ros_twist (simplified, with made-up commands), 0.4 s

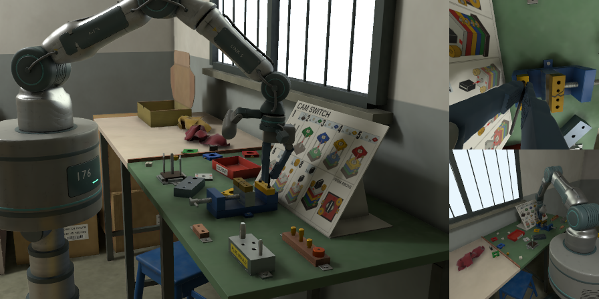R 673 126 92, -5 -3 -100, -92 -39 6, 4. Base. Camera 1056 -1119 509, -37 90 -25, 92 38 1

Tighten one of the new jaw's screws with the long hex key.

twist: {linear: {x: 0.005, y: 0.003, z: 0.000}, angular: {x: 0.01, y: 0.00, z: -0.99}}
gripper: {position: 0.000}
cmd_vel: {linear: {x: 0.000, y: 0.000}, angular: {z: 0.000}}
